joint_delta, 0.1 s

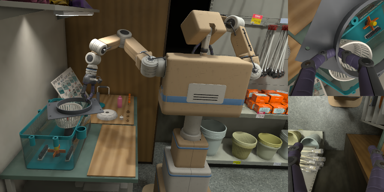R joints 155 -12 -144 64 -68 84 59, 395 -115 472, -1 -1 -100, 0 100 -1, 126, tips 0 -74 146, 0 74 147. L joints 117 27 81 120 60 17 80, 48 630 234, -21 13 -97, -80 54 25, 0, tips 0 7 145, 0 -6 145. Torso joints 522. Base. Camera -1062 385 711, 93 -7 -37, -4 -100 7

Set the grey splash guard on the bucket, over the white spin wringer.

R510519519521486484496500 L503496488519501496483500t500468476i500543464 B508508500
